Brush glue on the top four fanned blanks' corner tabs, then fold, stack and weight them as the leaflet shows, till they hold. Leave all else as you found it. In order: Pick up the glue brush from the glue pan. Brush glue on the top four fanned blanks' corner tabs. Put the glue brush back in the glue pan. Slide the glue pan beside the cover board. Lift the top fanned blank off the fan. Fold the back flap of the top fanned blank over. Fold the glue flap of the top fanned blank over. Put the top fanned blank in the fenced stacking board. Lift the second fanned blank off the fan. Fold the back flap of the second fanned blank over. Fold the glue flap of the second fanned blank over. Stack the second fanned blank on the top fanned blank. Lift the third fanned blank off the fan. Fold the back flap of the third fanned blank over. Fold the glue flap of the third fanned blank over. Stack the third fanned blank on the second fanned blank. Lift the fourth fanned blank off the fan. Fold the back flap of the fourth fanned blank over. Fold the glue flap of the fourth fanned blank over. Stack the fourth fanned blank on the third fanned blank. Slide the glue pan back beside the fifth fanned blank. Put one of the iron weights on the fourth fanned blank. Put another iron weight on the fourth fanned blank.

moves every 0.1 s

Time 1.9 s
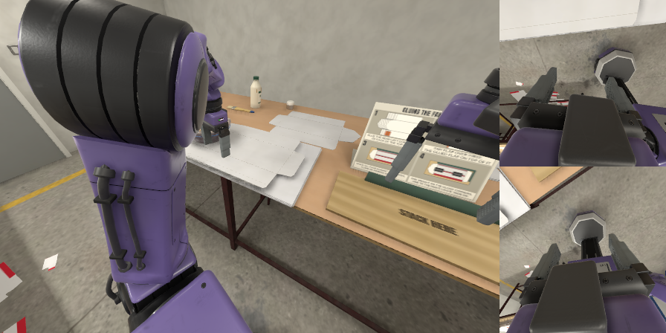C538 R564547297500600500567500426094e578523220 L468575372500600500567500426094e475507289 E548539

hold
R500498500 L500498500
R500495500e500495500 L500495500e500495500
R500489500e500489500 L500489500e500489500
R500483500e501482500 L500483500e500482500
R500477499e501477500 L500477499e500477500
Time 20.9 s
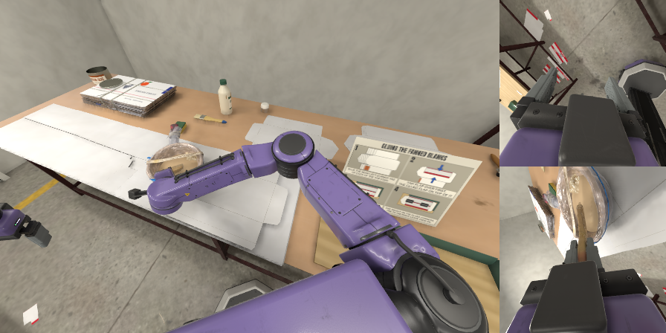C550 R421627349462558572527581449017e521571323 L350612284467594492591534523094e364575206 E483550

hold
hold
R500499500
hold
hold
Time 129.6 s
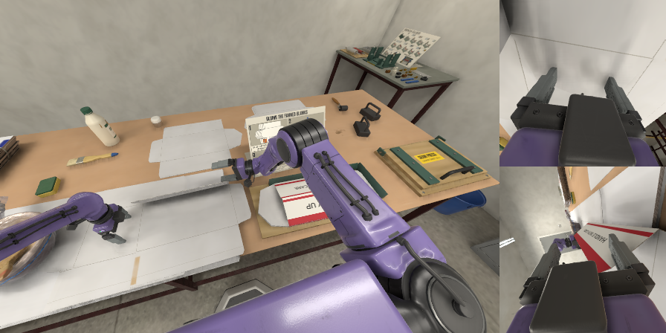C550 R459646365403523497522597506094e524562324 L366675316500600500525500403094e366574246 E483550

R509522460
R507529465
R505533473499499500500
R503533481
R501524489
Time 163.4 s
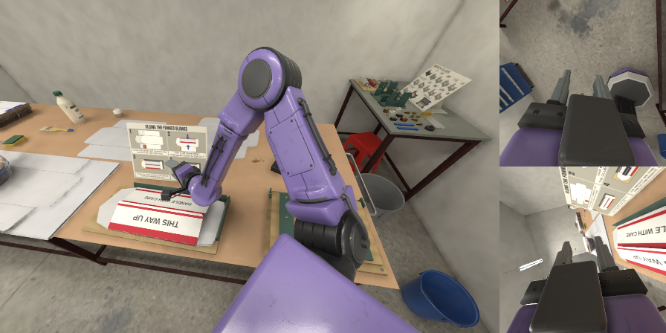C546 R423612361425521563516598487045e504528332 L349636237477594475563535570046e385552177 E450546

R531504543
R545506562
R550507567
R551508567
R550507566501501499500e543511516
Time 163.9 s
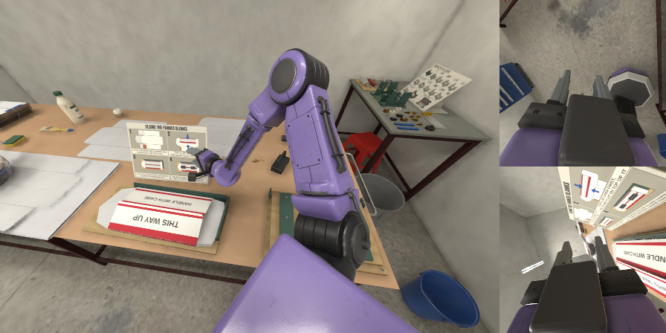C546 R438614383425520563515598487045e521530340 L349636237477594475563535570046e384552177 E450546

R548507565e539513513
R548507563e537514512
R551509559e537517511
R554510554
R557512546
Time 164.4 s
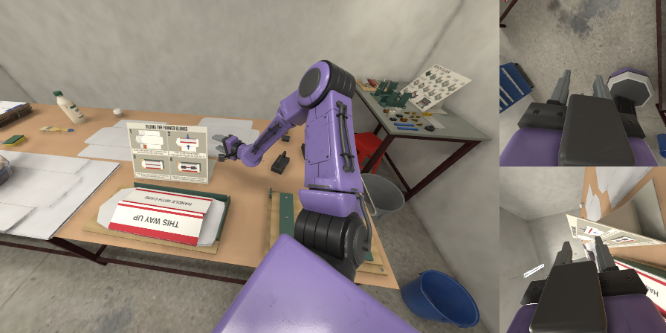C546 R459618409426520564516598488045e537536346 L349637237477594475563534570046e385552177 E450546

R558513537
R560515526501500499500
R562517516
R566520508
R568522501
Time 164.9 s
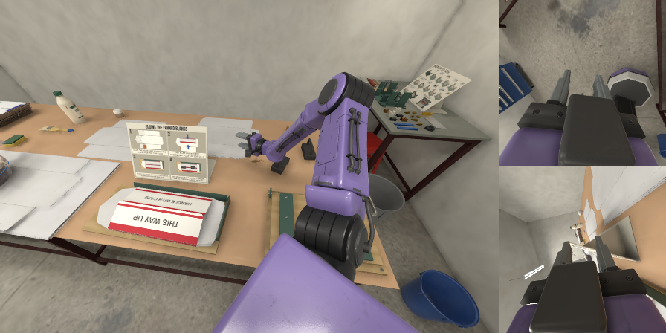C546 R485624420426521564517598488045e550542346 L349636237477594475563534570046e385552177 E450546

R569523498500501500500e512509501
R569523495e505509503
R569522495501501500500
R569522495
R569522495
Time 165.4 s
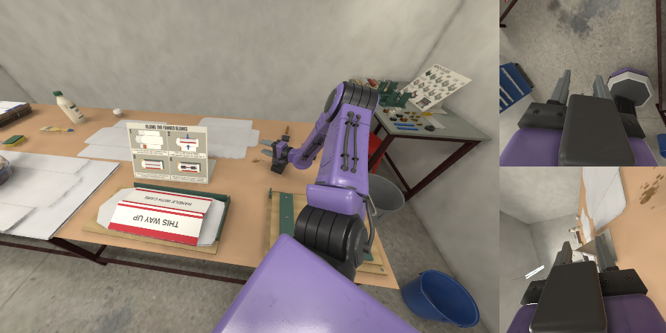C546 R513634418426521564517598489045e554546347 L349637237477594475563534570046e385552177 E450546

R570523495
R570523495
R569523495
R564524496
R556526497501501499500
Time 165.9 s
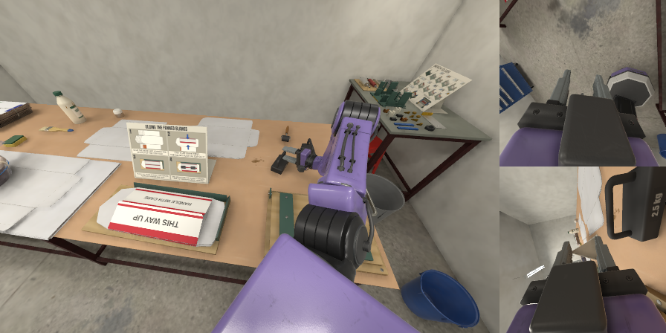C546 R542643416426520564517598489045e562558348 L349636237477594475563534570046e385552177 E450546

R537531500
R518534503
R505526503
R500515502
hold
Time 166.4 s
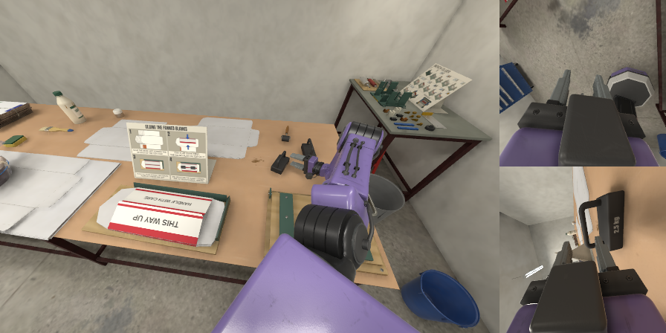C546 R551655417427520565518598490045e570570346 L349636237477594475563535570046e384552177 E450546

hold
R500499500
hold
R496502505
R488505513
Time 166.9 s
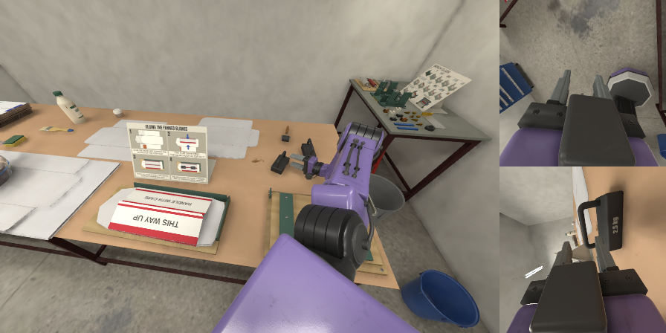C546 R551655417427520565518598489045e570570346 L349636237477594475563535570046e385552177 E450546

R480508520500499500500
R477509523
R477509523
R479507521
R480506520
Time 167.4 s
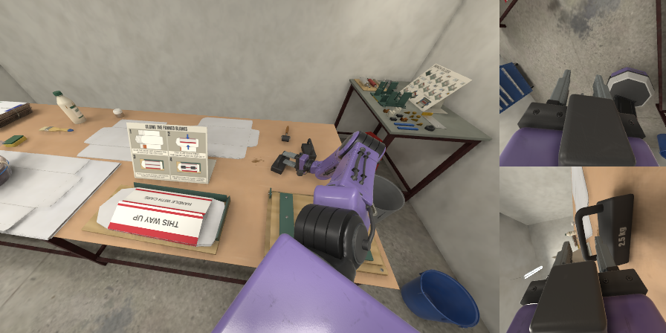C546 R542658426426520564518598490045e574578343 L349636237477594475563535570046e385552177 E450546

R480505518
R483504515
hold
R496501504
hold
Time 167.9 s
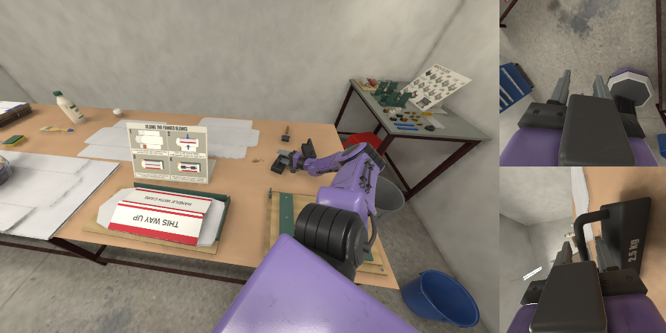C546 R537660431426520564518598490045e576585341 L349636237477594475563534570046e385552177 E450546

hold
hold
R500500500500500500460
R500500500500500500460
R500500500500500500463
hold
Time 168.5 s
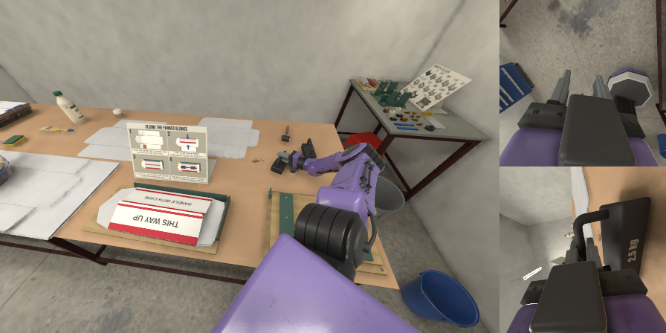C546 R536660431426520564518598490017e576585341 L349636237477594475563535570046e385552177 E450546

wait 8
R500490499
R499480499
R496468498
R490458498e477451516
R483448492
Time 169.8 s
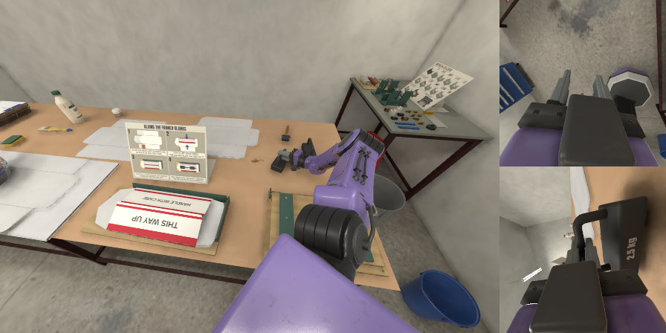C546 R536656429427523564519597487014e571574343 L349636236476594474563535569046e384551175 E450546

R479442486502501501500
R472444483503504502500
R466452482503506502500e471450502
R457465480503509502500e473460500
R450472479502512502500e468466501
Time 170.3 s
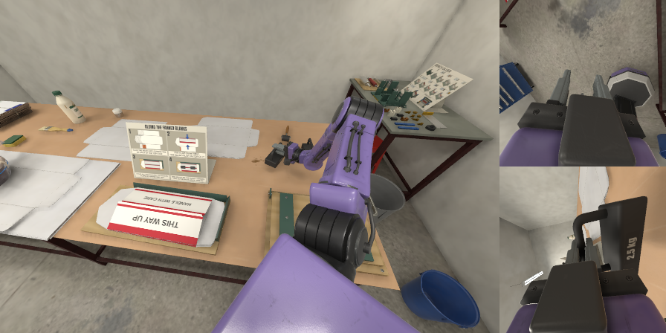C546 R525640424431522569518597487014e560552346 L349636237477594474563535570046e384551176 E450546

R445476476501514501500e471472499
R444478474501515501500e477478498
R444479472501514501500e484485497
R445480472501514502500e486491499
R446481472501514502500e485495501
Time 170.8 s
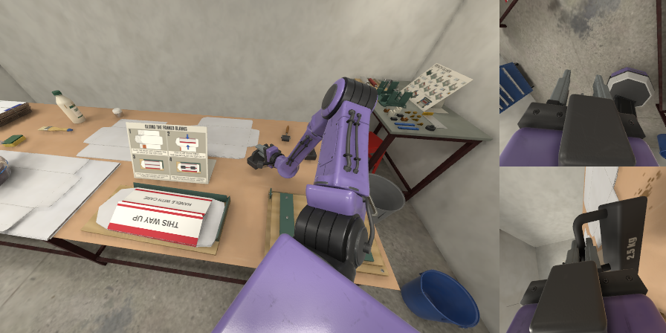C546 R503634415449521583515598484014e551543346 L349636237477594474563535570046e385551176 E450546

R447482471501514502500e482500504
R447483470501514501500e477505507
R447484468501513501500e470508509
R448486466501513501500e460509509
R450487464501513502500e451507507
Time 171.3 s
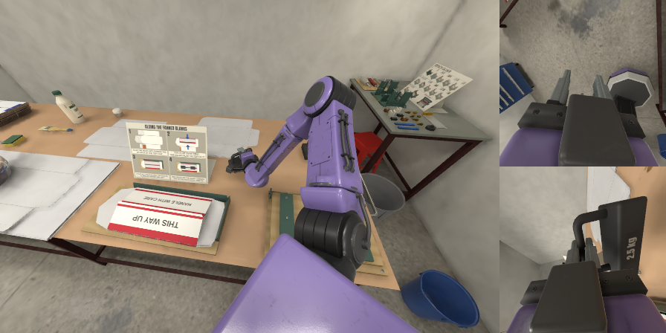C546 R482631404469521593512598482014e540545349 L349636237477594474563535570046e385552176 E450546

R451489463501513502500e443506503
R452490461501513502500
R453491459501513501500
R454492457501513501500
R455493456502513501500
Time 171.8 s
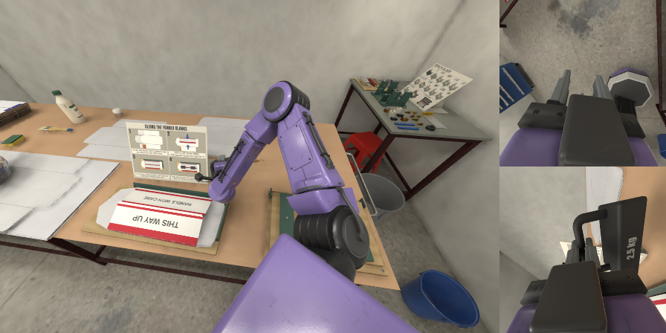C546 R463629389489522597508597479014e515547348 L350636237477594474563535570046e385551176 E450546

R456495455502513502500
R457496454502513502500
R458497453502513502500
R459497452502513501500
R459497452502513501500
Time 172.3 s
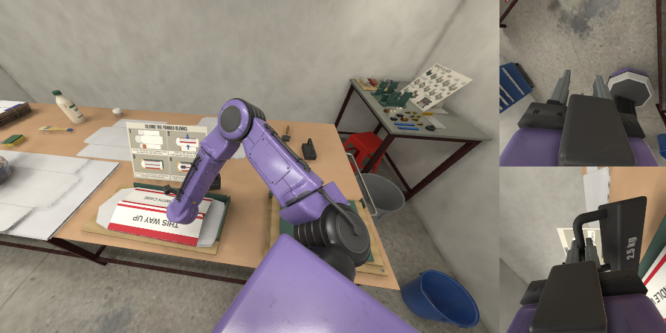C546 R446631372509521597503598479014e489553338 L350637237477594474563535570046e385551176 E450546

R459497452501513501500
R460497452501513501500
R460497452501513501500
R462497455502512500500
R473496467502508501500
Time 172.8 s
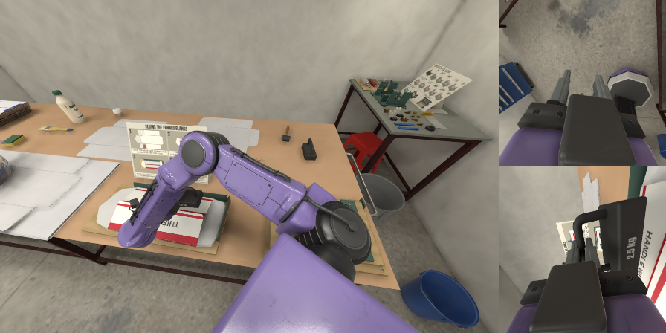C546 R429632353529521593498598478014e471562320 L350637237477594474563535570046e385551176 E450546

R486495482
R497494494
hold
hold
hold
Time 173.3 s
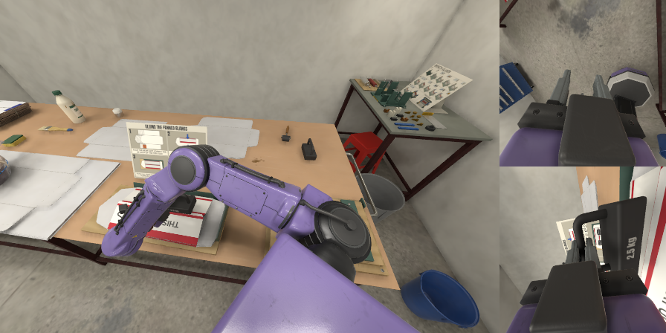C546 R425632349532521592497598479014e467565315 L350637237477594474563535570046e385552176 E450546

hold
hold
R502492496
R503492496501500499500
hold
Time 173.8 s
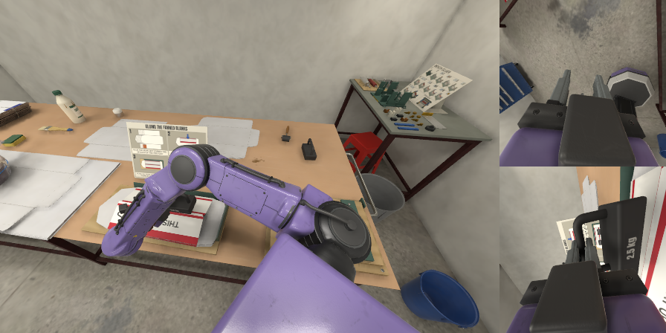C546 R425632349532521592497598479014e468564316 L350637237477594474563535570046e385552176 E450546

hold
R501493497502500500500
hold
hold
R501508498
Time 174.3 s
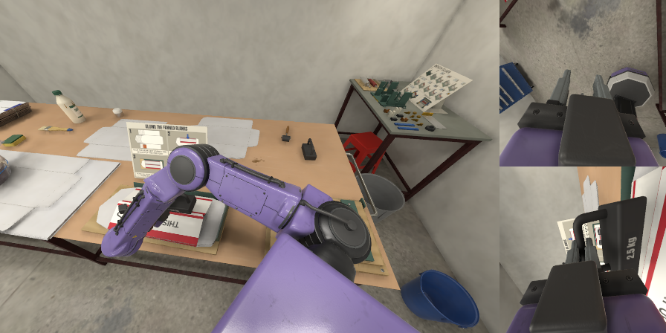C546 R425632348532520592497598479014e468564315 L350637237477594474563535570046e385552177 E450546

R501522498
R501531497
R501529497501500499500
R501522497
R502518497
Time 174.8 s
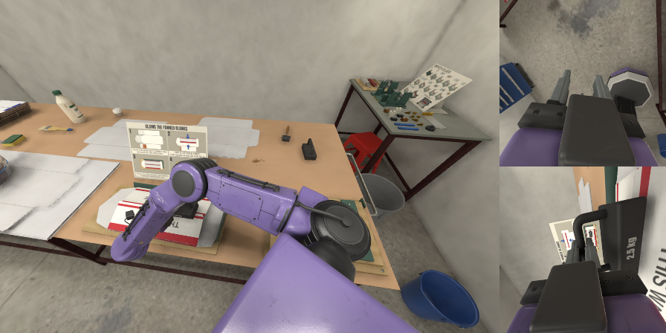C546 R425644348533520592497598479014e466574314 L350637237477594474563535570046e386551176 E450546

R502515497
R502514497
R501515497
R501514497
R501508497
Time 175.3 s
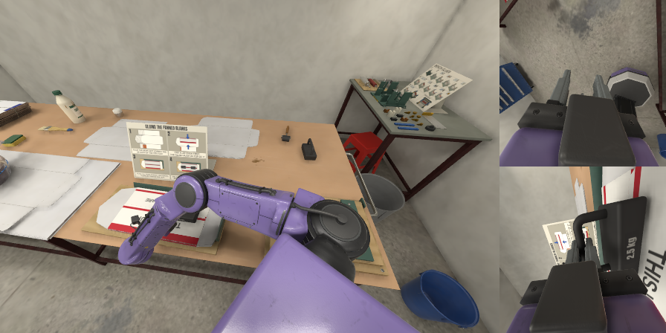C546 R425652349533520592497598480014e466582312 L350637237477594474563535570046e385552176 E450546

hold
R501500497
hold
hold
hold
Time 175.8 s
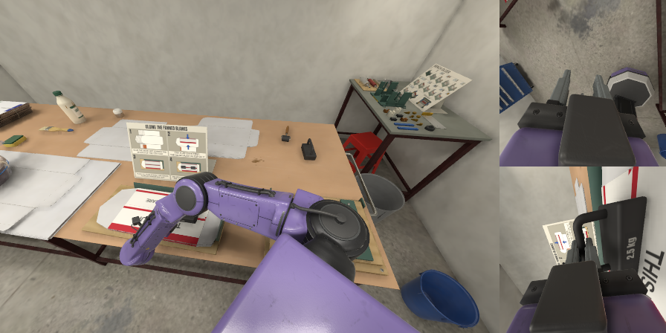C546 R424653349532519593496598481014e465584313 L349637237477594475563535570046e385552177 E450546

R500496499501500500500
hold
hold
hold
R501500500500500500531
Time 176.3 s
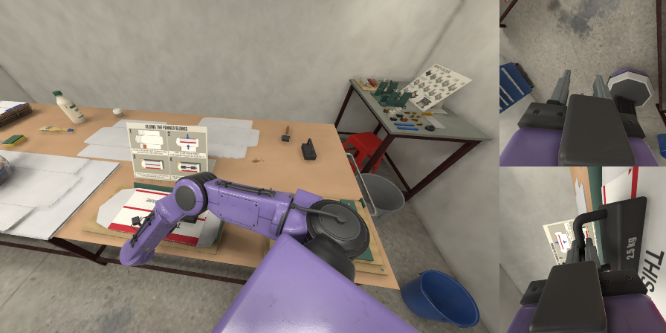C546 R425653349532519593496598481014e465583312 L350637237477594475563535570046e385552177 E450546

hold
hold
hold
R500501500
R497500491498500499500
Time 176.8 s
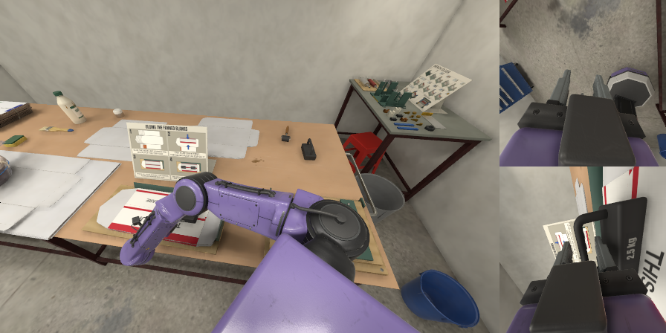C546 R425653349532519593496598481045e465584313 L349637237477594475563534570046e385552177 E450546

R493498479
R490494468
R488490463
R489478467
R491465473
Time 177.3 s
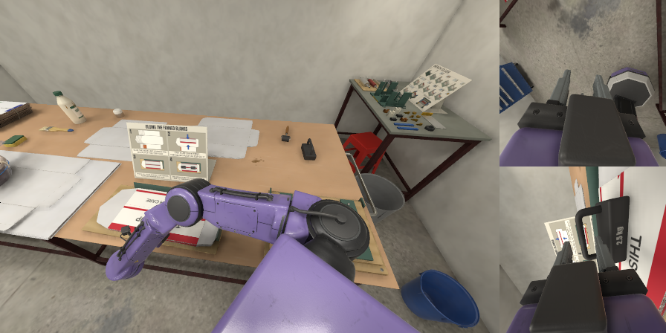C546 R421650338532520592497598480045e462582306 L349637237477594475563534570046e385552178 E450546

R497454485
R505449495500501500500
R519455513501503500500
R533466530501505501500
R546479545502507501500
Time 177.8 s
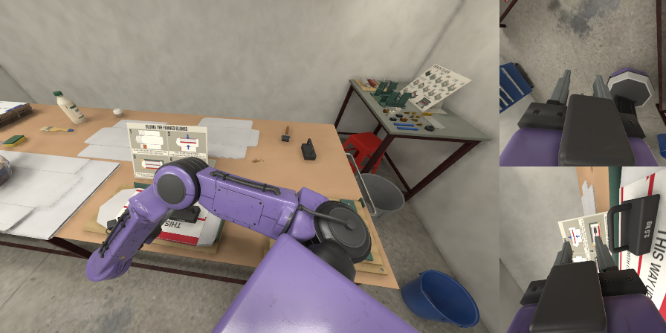C546 R424632337534520592496598480045e464565309 L349637237477594475563534570046e385552178 E450546

R554486554502508501500
R559490558502509501500
R561491559502509502500
R562493557502509502500
R563494556502509502500
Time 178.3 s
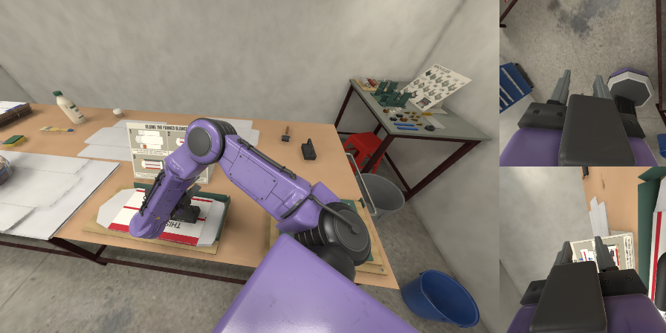C546 R447627360543519588492598483045e477555328 L349637237477594475563534570046e385552177 E450546

R564496554502508501500e546490541
R566498552502508501500
R567500549502507501500
R568502547502507501500
R569503545502507501500
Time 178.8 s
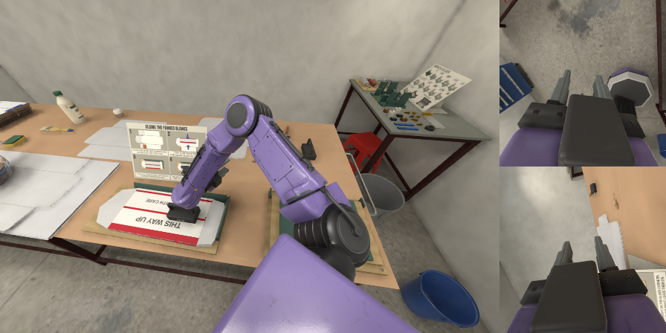C546 R474626382552517584488598487045e497551344 L349637237477594475563534570046e385552177 E450546

R570504543502507501500
R571504542502507502500
R572504542502506502500
R572504542502506502500
R571504542501506501500e558506510
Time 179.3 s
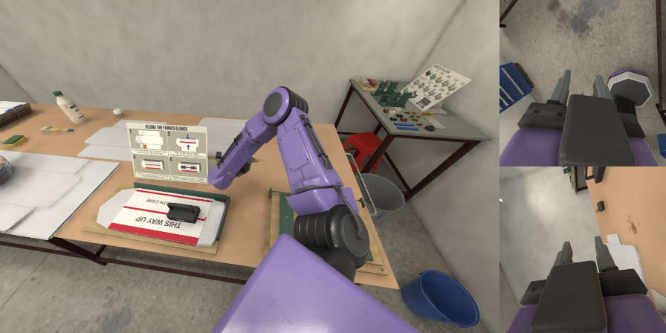C546 R501628398559516579485598491045e520551352 L349637237477594475563534570046e385552177 E450546

R571504542501506501500
R571504542502507501500
R571505543502506501500
R571504543502506501500
R571504543502506501500
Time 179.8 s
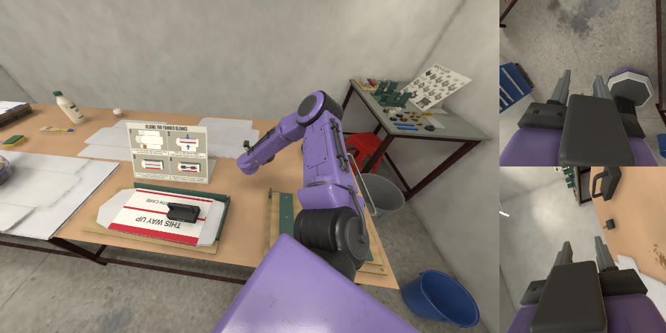C546 R533630417566516573482598495045e542555353 L349636237477594475563534570046e385552177 E450546

R571504543502506501500
R571504543502506501500
R571503543502506501500
R570503543502506501500
R570503542502506501500
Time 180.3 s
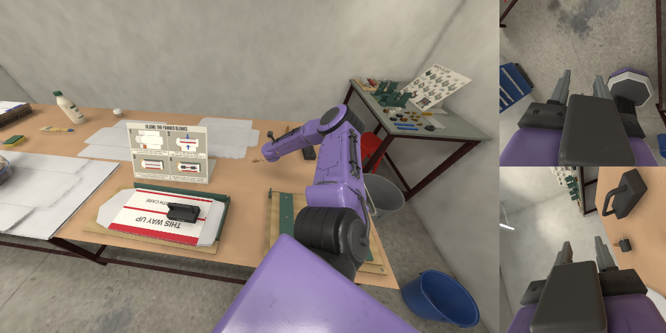C546 R562632435573516567480598499045e557563351 L349636237477594475563534570046e385552177 E450546

R555502533502505501500
R533500520
hold
R501498502
hold
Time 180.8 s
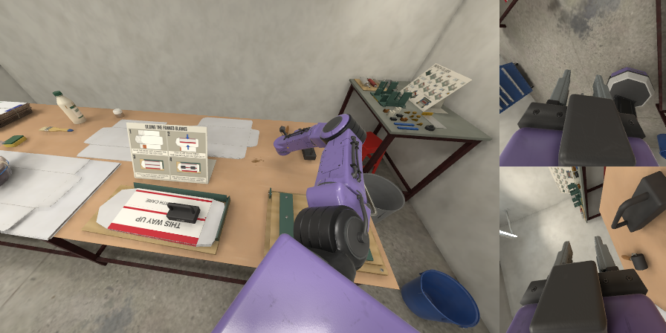C546 R577633443576515564479598501045e560569351 L349636237477594475563535570046e385552177 E450546

hold
hold
hold
R500502500e503505499 L500503500
R499508500e503511499 L500509500e500509500
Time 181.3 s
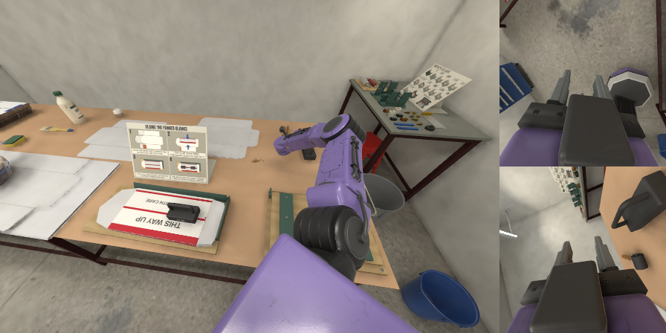C546 R577633444575515564479598501045e560569351 L349636237477594475563535570046e385552177 E450546

R500518500e502519499 L500519500e500518500
R500527500e499526501 L500527500e500525501
R500534500e497531502 L500534500e499530501
R499532501e498529501 L500532500e499529501
R499528500e499527501 L500528500e500526500
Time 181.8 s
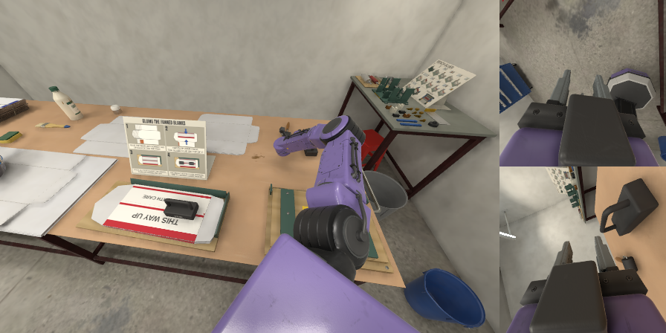C546 R577635443575515564480598501045e560570351 L349638237477594474563535570046e384552178 E450546

R500526500e500525500 L500526500e500526500
R500526499e500525500 L500526499e500526500
R500525500e500525500 L500525500e500526500
R500520501e503523498 L500521500e501524499
R500513500e505517498 Le502516498
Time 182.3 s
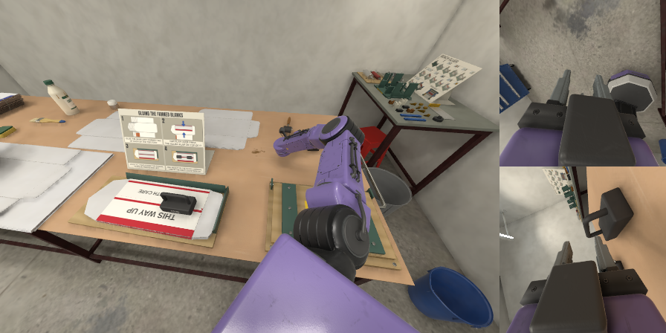C546 R576634444575515564479598501045e560570351 L349638237477594475563535570046e384552178 E450546

R500505500e505509497
Re502503499
hold
hold
hold
